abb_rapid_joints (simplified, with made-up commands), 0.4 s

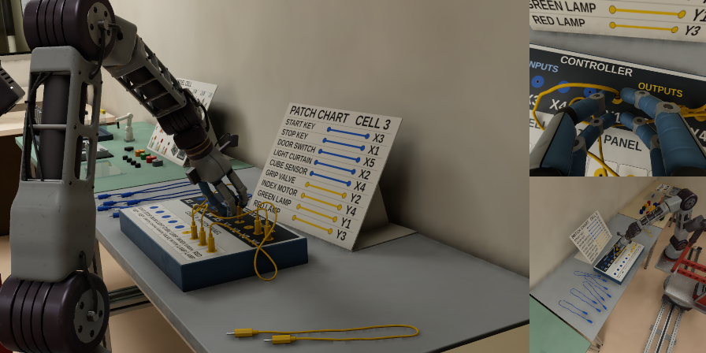R joints -45 13 112 -26 35 141, 760 353 95, 45 10 -89, 22 -98 0, 6, tips 18 -11 147, 18 11 147, -18 10 147, -18 -10 147. Torso joints 195. Base. Camera 203 -1000 510, 42 88 -23, 90 -44 -6
MoveAbsJ [-45.0,12.8,112.0,-26.0,34.6,141.2], v10, fine, tool0;
g_MoveTo 6.2;
Set_thumb [18.2,-11.0,146.8];
Set_index [18.4,11.3,146.7];
Set_middle [-18.4,10.2,147.0];
Set_ring [-18.4,-10.2,147.0];
Set_torso [194.9];
Set_base [0.0,0.0,0.0];

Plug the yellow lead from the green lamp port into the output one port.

MoveAbsJ [-45.0,12.9,112.1,-26.2,34.4,141.4], v10, fine, tool0;
g_MoveTo 0.0;
Set_thumb [18.2,-10.3,146.0];
Set_index [18.4,9.7,147.0];
Set_middle [-18.4,1.4,146.2];
Set_ring [-18.4,-1.4,146.2];
